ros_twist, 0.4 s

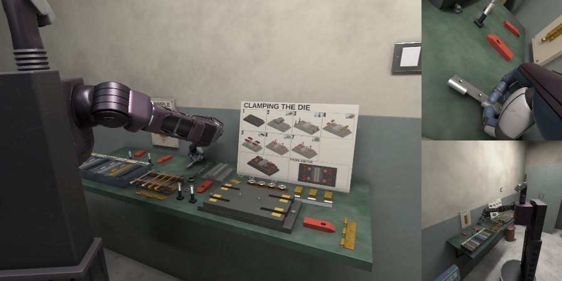R 556 -335 19, 2 3 -100, 57 82 3, 0, tips 15 29 90, 16 46 92, 6 37 53, -9 35 47, -18 35 43. Base. Camera -598 -399 469, 96 -1 -29, -2 -100 -5

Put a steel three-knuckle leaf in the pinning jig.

twist: {linear: {x: 0.000, y: 0.093, z: 0.147}, angular: {x: 0.01, y: 0.01, z: 0.02}}
gripper: {position: 0.000}
thumb: {thumb_x: 0.000, thumb_y: 0.000, thumb_z: 0.000}
index: {index_x: 0.000, index_y: 0.000, index_z: 0.000}
middle: {middle_x: 0.000, middle_y: 0.000, middle_z: 0.000}
ring: {ring_x: 0.000, ring_y: 0.000, ring_z: 0.000}
little: {little_x: 0.000, little_y: 0.000, little_z: 0.000}
cmd_vel: {linear: {x: 0.000, y: 0.000}, angular: {z: 0.000}}
